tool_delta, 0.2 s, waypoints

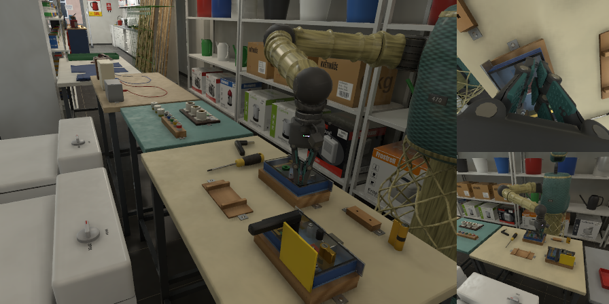R 198 374 724, 0 100 1, -97 0 22, 8. Camera 452, 1 40 92, 100 -2 0

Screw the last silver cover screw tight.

R502495500501500545492
